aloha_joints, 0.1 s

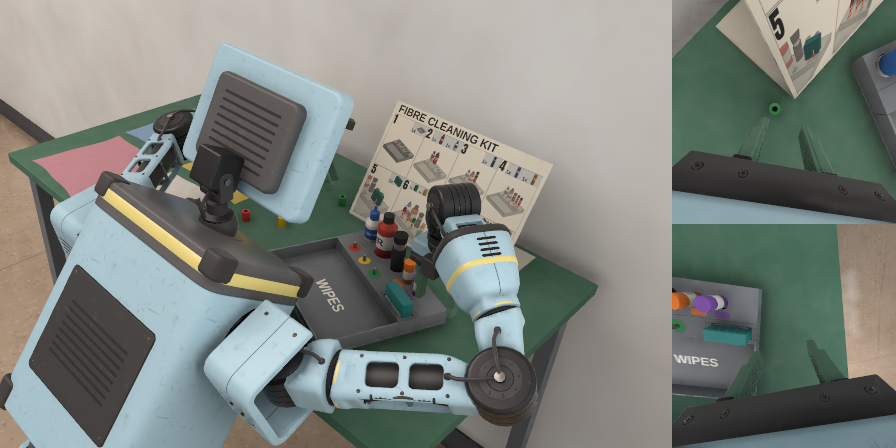R joints 149 64 -78 118 -65 112 -118, 410 -311 130, 0 0 -100, -3 -100 0, 62. L joints 136 37 -82 80 101 -85 -15, 637 178 76, 17 -31 -94, -87 -50 1, 43. Torso joints 251. Base. Camera -420 -804 920, 61 56 -56, 70 -71 6
[2.371, 0.645, -1.425, 1.401, 1.762, -1.488, -0.260, 0.39, 2.595, 1.119, -1.367, 2.059, -1.133, 1.962, -2.065, 0.56, 0.251, 0.000, 0.000, 0.000]

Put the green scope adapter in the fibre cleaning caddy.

[2.359, 0.601, -1.428, 1.316, 1.744, -1.485, -0.307, 0.39, 2.592, 1.143, -1.356, 2.060, -1.134, 1.975, -2.111, 0.56, 0.251, 0.000, 0.000, 0.000]
